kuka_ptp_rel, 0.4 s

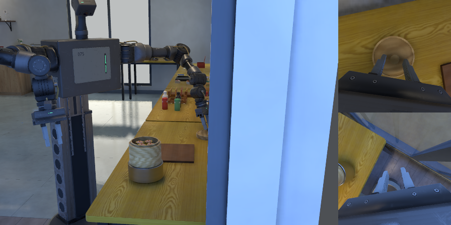R joints 115 61 -121 128 -71 -13 -17, 461 -401 968, 29 -5 -95, -17 -99 0, 34. L joints 89 81 -124 103 -39 -17 -62, 420 575 805, 31 7 -95, 21 -98 0, 46. Torso joints 744. Camera 1577 -948 1382, -67 70 -25, 72 69 0

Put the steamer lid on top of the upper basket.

R: PTP_REL {A1 -0.03, A2 -0.02, A3 0.00, A4 -0.06, A5 0.02, A6 0.01, A7 -0.04}
L: PTP_REL {A1 -1.21, A2 -1.03, A3 -0.25, A4 -1.20, A5 1.51, A6 0.25, A7 -0.07}
